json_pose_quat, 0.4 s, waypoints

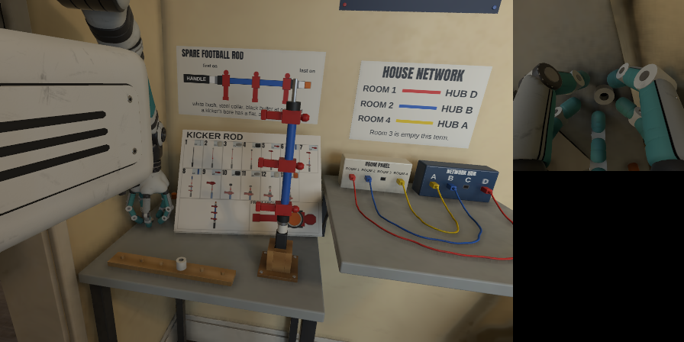R 643 273 17, -2 4 -100, 91 42 0, 43, tips 0 -29 147, 28 -9 146, 17 24 147, -17 24 146, -28 -9 146. Base. Camera 15 -215 422, 92 25 -31, 28 -96 5
{"arm": {"position": [0.643, 0.273, 0.017], "rotation": [0.019, -0.537, -0.843, -0.011], "gripper": 0.043, "thumb": [0.000, -0.029, 0.147], "index": [0.028, -0.009, 0.146], "middle": [0.017, 0.024, 0.147], "ring": [-0.017, 0.024, 0.146], "little": [-0.028, -0.009, 0.146]}, "base": [0.000, 0.000, 0.000]}

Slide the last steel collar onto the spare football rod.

{"arm": {"position": [0.644, 0.275, 0.015], "rotation": [0.019, -0.537, -0.843, -0.012], "gripper": 0.034, "thumb": [0.000, -0.023, 0.146], "index": [0.024, -0.007, 0.146], "middle": [0.014, 0.020, 0.147], "ring": [-0.014, 0.020, 0.146], "little": [-0.024, -0.007, 0.146]}}
